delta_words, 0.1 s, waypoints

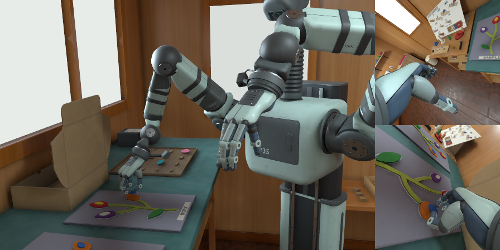R -198 448 1063, -2 100 -1, -72 -2 -69, 5, tips 14 25 91, 16 49 92, 5 37 57, -8 35 51. L 88 183 584, 0 100 0, 72 0 69, 81, tips 13 10 103, 18 -89 104, 3 -89 105, -11 -90 102. Base. Camera 475, -1 21 98, 100 3 0

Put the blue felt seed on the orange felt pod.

R left 2 down 10 away 4 cw 2 close 5t500502499i500498499m500500501r500499501 L right 0 tipaway 0 B500500500
